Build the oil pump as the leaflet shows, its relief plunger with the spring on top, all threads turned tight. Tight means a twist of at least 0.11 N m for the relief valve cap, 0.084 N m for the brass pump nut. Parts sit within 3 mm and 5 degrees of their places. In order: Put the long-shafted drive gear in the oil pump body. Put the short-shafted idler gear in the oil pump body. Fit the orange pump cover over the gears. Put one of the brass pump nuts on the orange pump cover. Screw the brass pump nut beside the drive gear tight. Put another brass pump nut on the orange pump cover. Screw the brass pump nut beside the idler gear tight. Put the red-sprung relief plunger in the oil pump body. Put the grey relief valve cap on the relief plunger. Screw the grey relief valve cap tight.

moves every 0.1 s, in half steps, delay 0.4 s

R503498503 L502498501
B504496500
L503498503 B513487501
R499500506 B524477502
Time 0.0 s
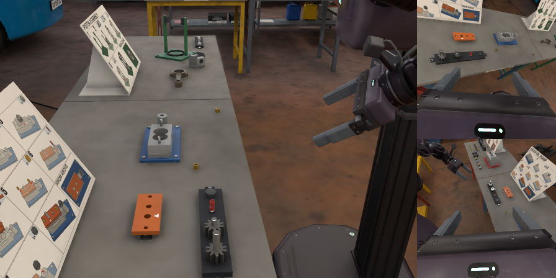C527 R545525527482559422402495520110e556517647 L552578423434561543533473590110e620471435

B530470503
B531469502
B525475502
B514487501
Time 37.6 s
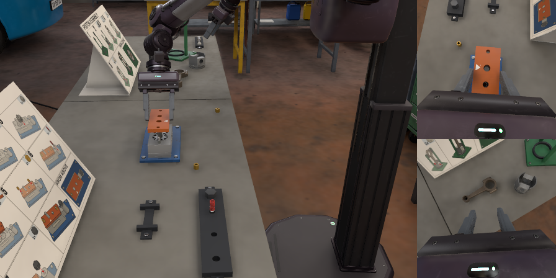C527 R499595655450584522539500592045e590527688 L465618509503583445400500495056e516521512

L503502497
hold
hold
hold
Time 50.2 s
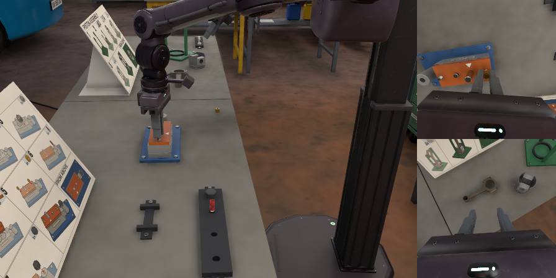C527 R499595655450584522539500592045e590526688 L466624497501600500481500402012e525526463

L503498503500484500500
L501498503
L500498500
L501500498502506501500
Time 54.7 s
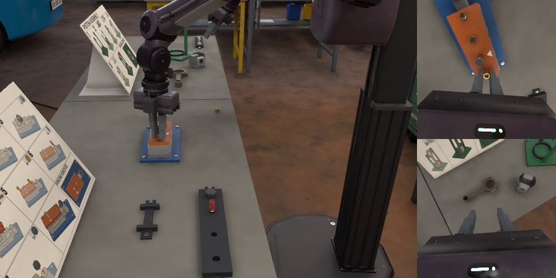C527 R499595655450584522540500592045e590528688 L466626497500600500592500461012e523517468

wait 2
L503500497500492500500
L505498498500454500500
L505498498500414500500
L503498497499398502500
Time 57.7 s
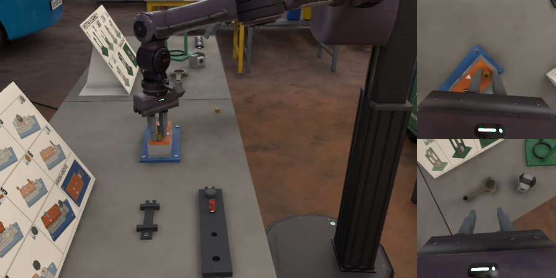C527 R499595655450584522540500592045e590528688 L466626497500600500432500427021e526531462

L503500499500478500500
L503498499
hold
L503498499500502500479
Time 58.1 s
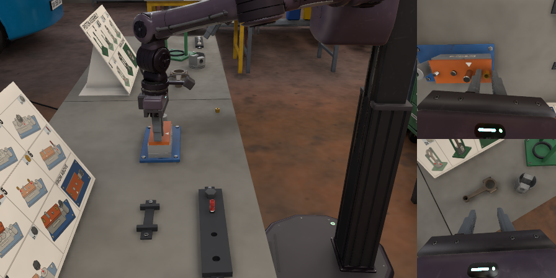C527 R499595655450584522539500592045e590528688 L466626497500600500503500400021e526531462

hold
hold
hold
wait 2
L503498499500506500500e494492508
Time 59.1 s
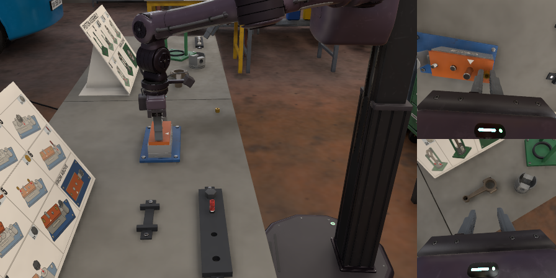C527 R499595655450584522539500592045e590528688 L466626497501600500512500401012e526532462

L503498499500606500500
L503498499500606500500
L503498499500604500500e492480512
L503498499500604500500
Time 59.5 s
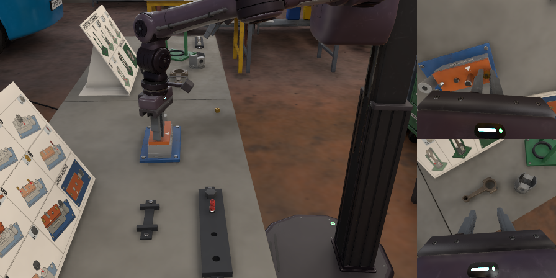C527 R499595655450584522539500592045e590528688 L466626497500600500460500408012e525529462

L503498499500604500500
L503498499500606500500
L503498499500606500500
L503498499501604498500e496502505
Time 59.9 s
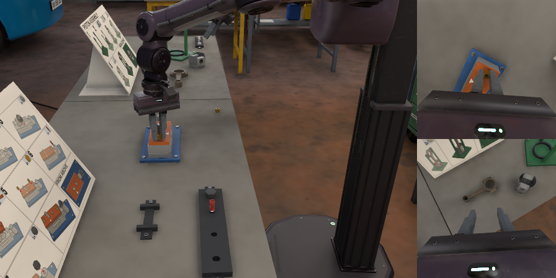C527 R499595655450584522540500592045e590528688 L466626497500600500406500465012e524524464

L501498498501604498500
L501498498502604501500e498502505
L501498498502606501500e499510502
L501498498500604500500
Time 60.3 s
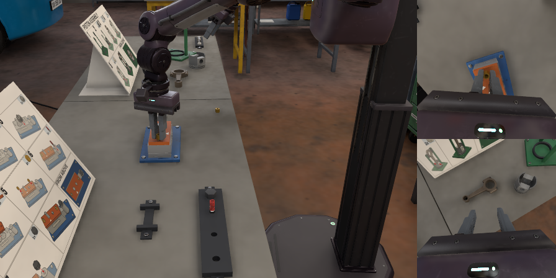C527 R499595655450584522539500592045e590528688 L466626497500600499410500544012e524520466

L501498498500604500500e497500507
L501498498500606500500e498504504
L501498498502606501500e498502504
L503498499502604501500e498502504
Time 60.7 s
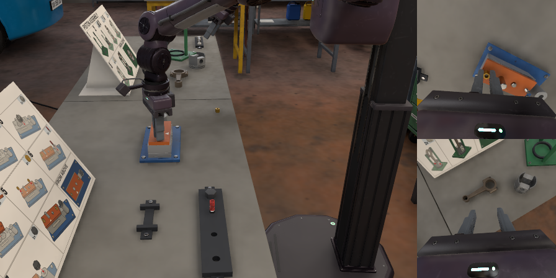C527 R499595655450584522539500592045e590528688 L466626497500600500469500595012e524521465

Re496494500 L503498499500604500500e498504505
L503498499500606500500e496502505
L503498499501606498500e496502505
L503498499501604498500
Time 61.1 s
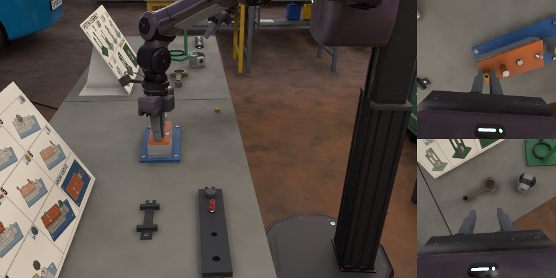C527 R499595655450584522539500592045e590529688 L466626497500600500547500588012e524520466

L503498499500604500500
L503498499500598500500
L503498499501562498500
hold
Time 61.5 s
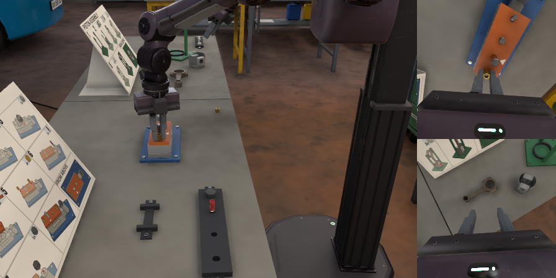C527 R499595655450584522540500592045e590527688 L466626497500600500596500527012e524521466

hold
L503498499500500500500
L503498499500500500510
L503498499500500500509
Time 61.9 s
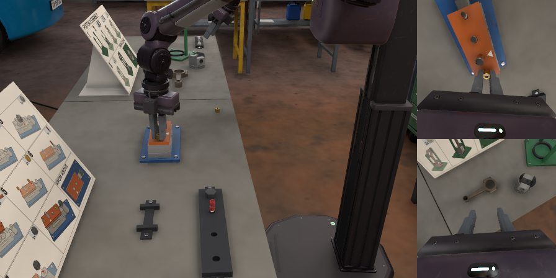C527 R499595655450584522539500592045e590527688 L466626497500600500593500462012e523517467

hold
hold
L503498499500492500500
L503500499500454500500
L501500498500416500500
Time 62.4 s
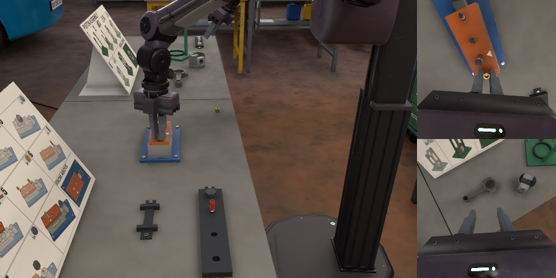C527 R499595655450584522539500592045e590527688 L466626497500600500592500461017e523517467

L501500498500400500500
L503500497500396500500
L505498498499394502500
L503498499499394502500
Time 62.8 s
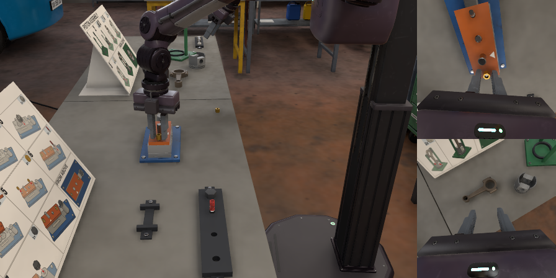C527 R499595655450584522540500592045e590527688 L466626498500600500599500484021e523518467

L503498499500396500500
L503500499500396500500
L503500499500396500500
L503498499500394500500
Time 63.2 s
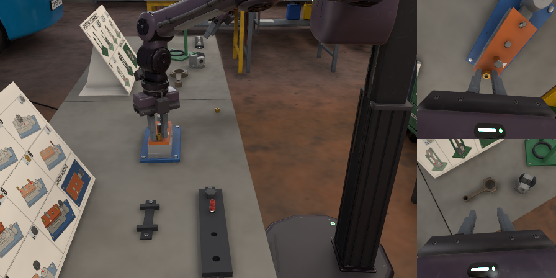C527 R499595655450584522539500592045e590527688 L466626497500600500580500560021e524523464

L501498498499396502500
L503500499499396502500e496506505
L503500499500394500500
L502498501500394500500e494500508
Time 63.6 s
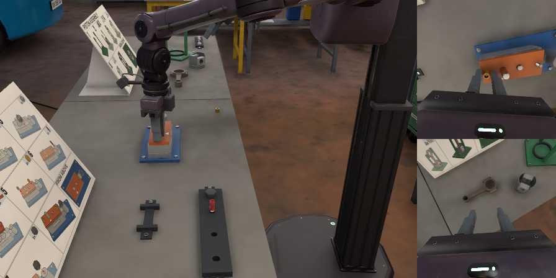C527 R499595655450584522539500592045e590527688 L466626497500600500512500599021e525529463

L503500499500396500500
L502496501500396500500e498502505
L505498498500396500500e492498507
L503498499500396500500
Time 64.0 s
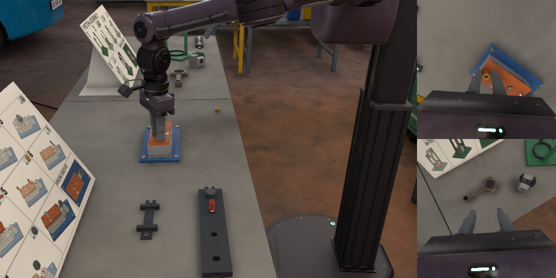C527 R499595655450584522539500592045e590527688 L466626497500600500437500577021e526531462

L503500499500394500500e494500508
L503500499500394500500
L500496500500396500500e494498508
L503500497498394499500
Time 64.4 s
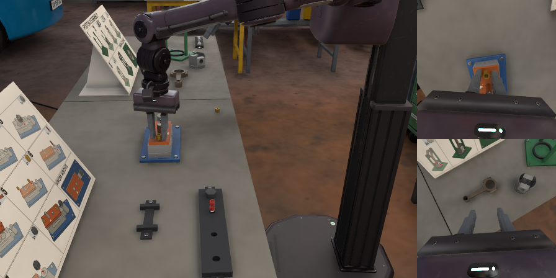C527 R499595655450584522539500592045e590528688 L466626497500600500400500509021e526531462

L503498499500396500500e492500507
L503500497500396500500
L501496498499394502500e498498504
L503500499500402500500
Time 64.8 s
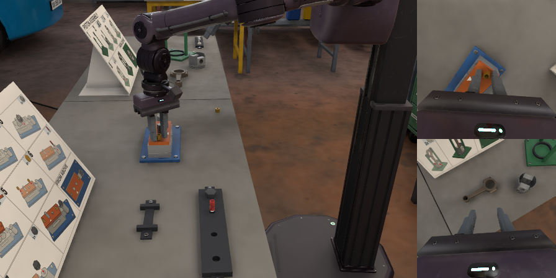C527 R499595655450584522539500592045e590527688 L466626497500600500425500434021e526531462

L503498499500440500500
L504500500500480500500
hold
L503498499
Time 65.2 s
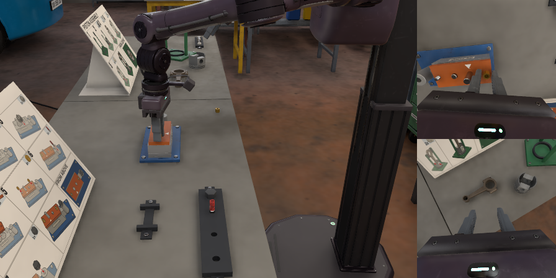C527 R499595655450584522539500592045e590528688 L466626497500600500495500400021e526531462

L503498499500500500479
hold
hold
hold
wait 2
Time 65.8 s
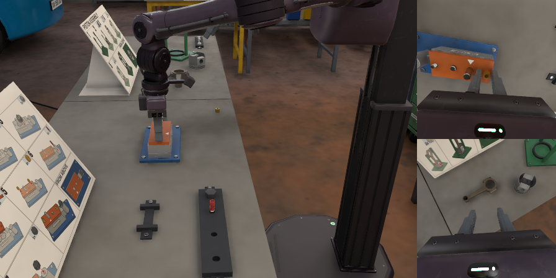C527 R499595655450584522539500592045e590528688 L466626497500600500513500401021e526532462

L503500499500508500500
L503500499500546500500
L503500499500584500500e493480510
L503500499500600500500
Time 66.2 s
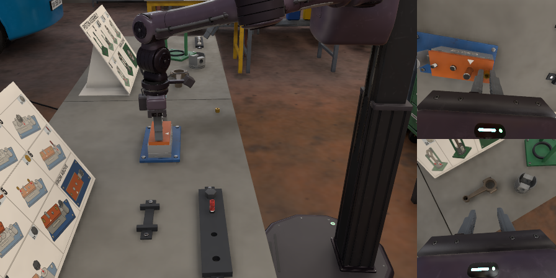C527 R499595655450584522539500592045e590528688 L466626497500600500513500401012e526532462

L503500499500604500500
L503500499501606498500
L503500499501606498500
L503500499502604501500e495478511
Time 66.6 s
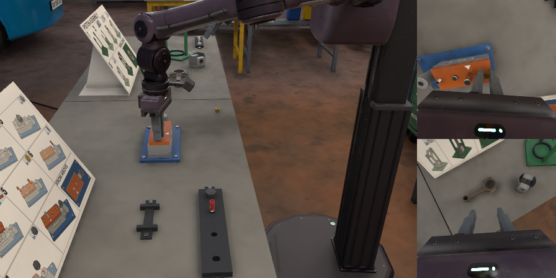C527 R499595655450584522539500592045e590528688 L466626497500600500470500405012e525530462

L503500499502604501500
L503500499500606500500
L503500499500604500500
L503500499500604500500
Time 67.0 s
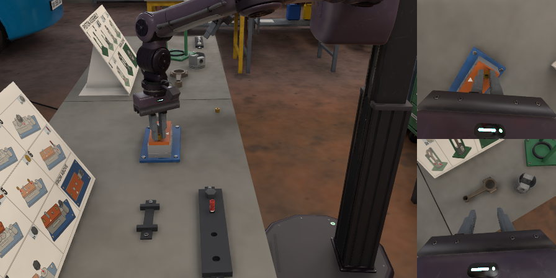C527 R499595655450584522539500592045e590528688 L466626497500600500410500456012e525526464

L503500499500606500500e496498509
L503500499500604500500e498506505
L503500499501604498500e497508503
L503500499501606498500
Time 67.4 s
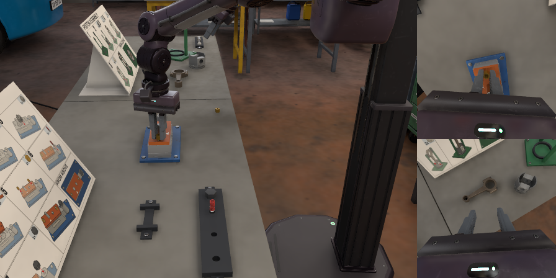C527 R499595655450584522539500592045e590527688 L466626497500600500406500534012e524521465

L503500499500606500500e496502509
L503500499500604500500e498510504
L503500499500604500500e498506505
L503500499503604499500e497502503
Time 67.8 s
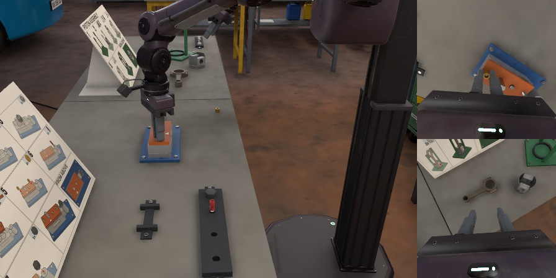C527 R499594655450584522539500592045e590527688 L466626497500600500460500591012e524521465

Re496496500 L503500499501606498500e496506505
L503500499500606500500
L503500499500604500500e497506507
L503500499501604498500
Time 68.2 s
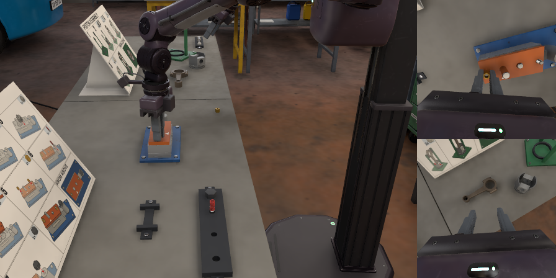C527 R499595655450584522539500592045e590528688 L466626497500600499538501593012e524521466

L503500499503604499500e497500507
L503500499502606501500
L503500499500598500500
L503500499500560500500
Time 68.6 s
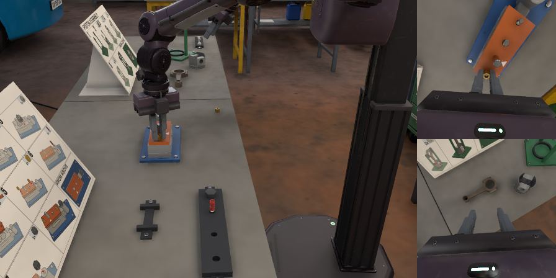C527 R499595655450584522540500592045e590528688 L466626497500600499593500537012e524521466

L503500499500522500500
hold
hold
L503500499500498500510
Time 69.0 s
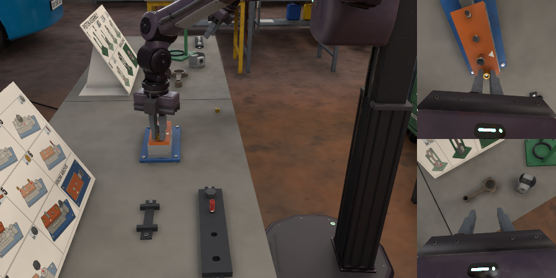C527 R499595655450584522539500592045e590528688 L466626497500600500594500465012e523518467

L503500499500498500509
hold
hold
hold
hold
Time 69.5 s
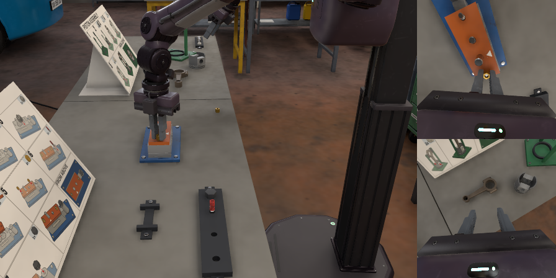C527 R499595655450584522539500592045e590528688 L466626497500600500592500461012e523518467

L501498498500494500500
L501498498500456500500
L503498499500416500500
L503498499500398500500
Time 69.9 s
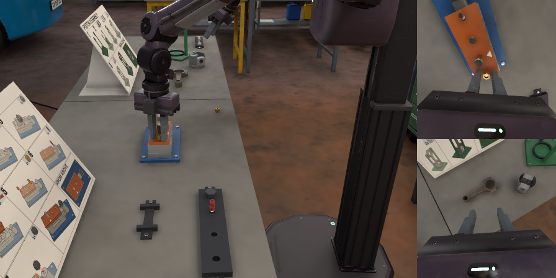C527 R499595655450584522539500592045e590528688 L466626497500600500592500462021e523518467

L503498497500394500500
L503498499500396500500
L503500499500396500500
L501500498499394502500
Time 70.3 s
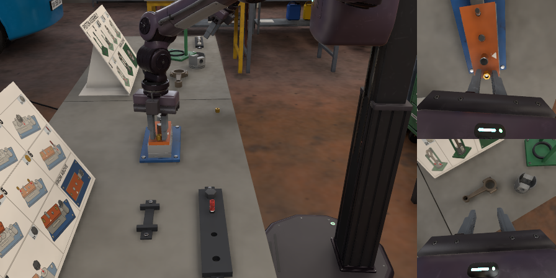C527 R499595655450584522539500592045e590528688 L466626498500600500600500493021e524520466

L503498499499394502500
L503498499500396500500
L503500499500396500500
L503500499500396500500
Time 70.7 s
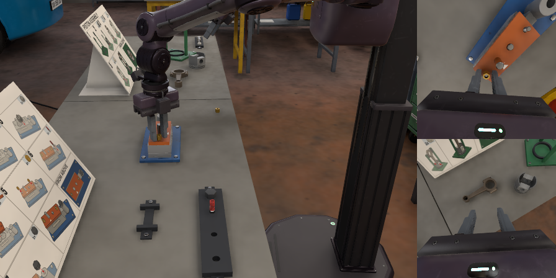C527 R499595655450584522539500592045e590528688 L466626497501600500574499568021e524525464

L503498499500396500500e495508506
L503498499500396500500
L503500499500394500500e491498509
L503500499498394499500
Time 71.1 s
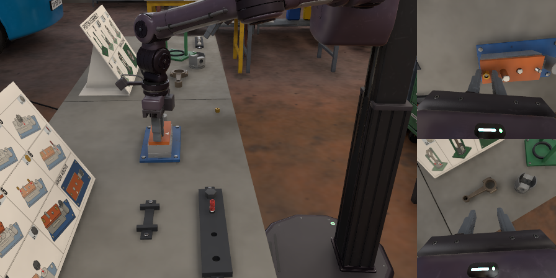C527 R499595655450584522539500592045e590528688 L466626497500600500502500600021e525530462

L500496500499396502500e492498507
L503500499500396500500
L503498499500396500500e498498505
L505500498500396500500
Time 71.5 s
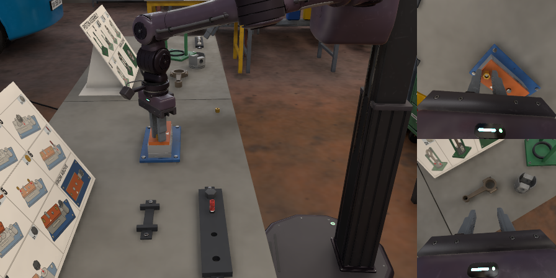C527 R499595655450584522539500592045e590528688 L466627497501600500429500571021e526531462

L503496499500394500500e492498507
L503500497498394499500
L500498500499396502500e495502506
L503500499500396500500e500498504
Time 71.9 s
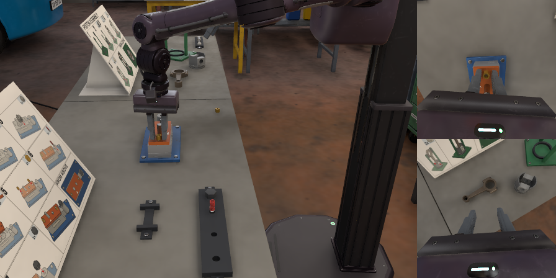C527 R499595655450584522539500592045e590528688 L466627497500600500400500498021e526531462

L503496499500394500500e494494508
L503498499500394500500
L503500499500402500500e498510505
L503500497500440500500
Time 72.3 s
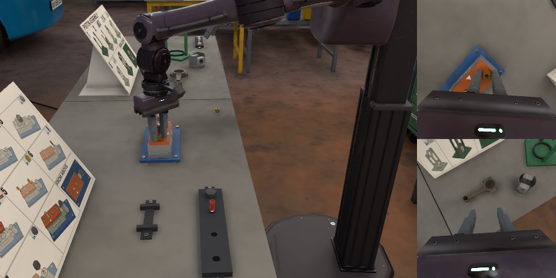C527 R499595655450584522539500592045e590528688 L466627497500600500432500427021e526532462

hold
L503500499500498500500
hold
L503498499500500500479
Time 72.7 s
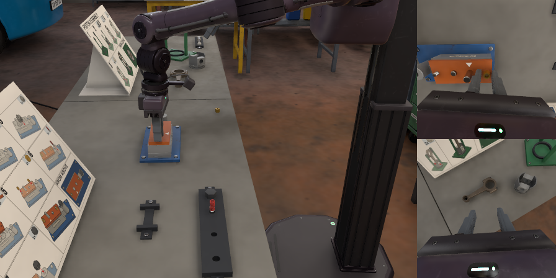C527 R499595655450584522539500592045e590528688 L466626497500600500504500400021e526532462

L503498499
hold
hold
hold
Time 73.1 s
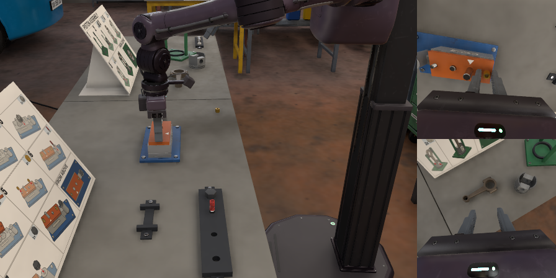C527 R499595655450584522539500592045e590528688 L466626497500600500513500401021e526532462

hold
L503498499500508500500
L503498499500546500500
L503500499500584500500
L503500499500600500500
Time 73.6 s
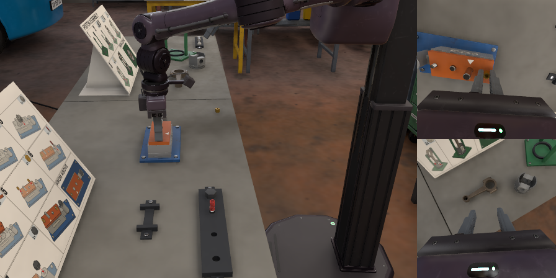C527 R499595655450584522539500592045e590528688 L466626497500600500513500401012e526532462

L503500499500604500500e491480511
L503500499500606500500
L503500499501604498500
L503500499501604498500
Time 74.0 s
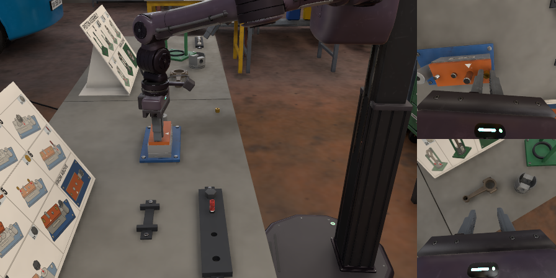C527 R499595655450584522539500592045e590528688 L466626497500600500479500402012e525531462

L503500499500606500500e492478512
L503500499502606501500
L503500499502604501500
L501500498500604500500
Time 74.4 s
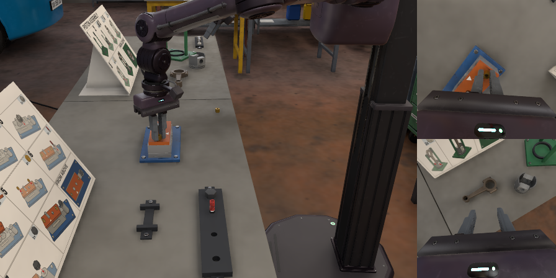C527 R499595655450584522540500592045e590528688 L466626497500600500415500447012e525527464

L501500498500604500500e494492513
L501500498500606500500e497504503
L501500498500606500500e497506501
L501500498500604500500
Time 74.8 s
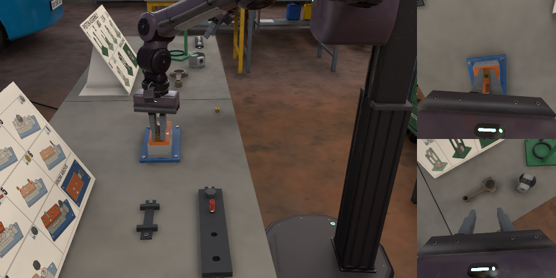C527 R499595655450584522539500592045e590528688 L466626498500600500403500525012e524522465

L501498498500604500500e498504505
L501498498501606498500
L501498498501604498500e497504503
L501498498502604501500e498510504
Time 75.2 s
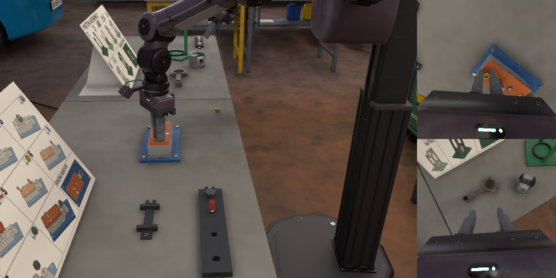C527 R499594655450584522539500592045e590527688 L466626497500600500451500587012e524521466

L501500498502606501500e498504505
L501498498502606501500e498502505
L500500500500604500500e497504501
L502500501500604500500
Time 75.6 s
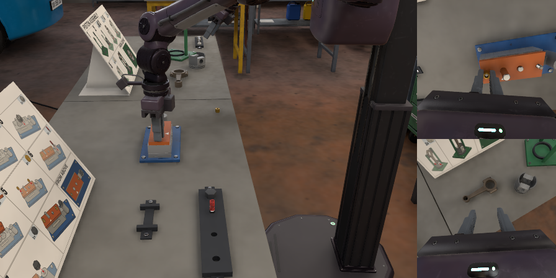C527 R499595655450584522539500592045e590528688 L466626497501600499528500596012e524521466

L502500501502604501500e498502505
L503500499503606499500
L503498499501598498500
L503498499500560500500
